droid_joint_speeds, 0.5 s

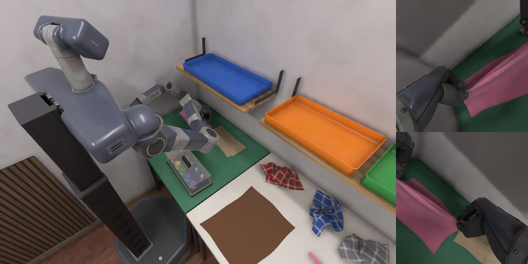R joints 4 55 -74 65 16 -72 70, 596 16 83, 3 0 -100, 99 -11 3, 0, tips 16 42 123, 21 55 125, 4 54 125, -12 50 122, -28 52 110. L joints 23 39 -30 63 26 -60 -13, 643 219 67, 1 -1 -100, -97 25 -2, 0, tips 16 -36 125, 22 -49 125, 4 -47 126, -13 -47 121, -28 -49 109. Torso joints 601. Base. Camera -118 -653 915, 50 51 -69, 67 -74 -6

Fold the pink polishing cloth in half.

[0.03, -0.01, -0.01, 0.06, -0.04, -0.02, 0.01, 1.00, 0.000, 0.000, 0.000, 0.000, 0.000, 0.000, 0.000, 0.000, 0.000, 0.000, 0.000, 0.000, 0.000, 0.000, 0.000, 0.02, -0.03, 0.00, 0.12, -0.03, -0.05, 0.04, 1.00, 0.000, 0.000, 0.000, 0.000, 0.000, 0.000, 0.000, 0.000, 0.000, 0.000, 0.000, 0.000, 0.000, 0.000, 0.000, 0.000, 0.000, 0.000, 0.000]
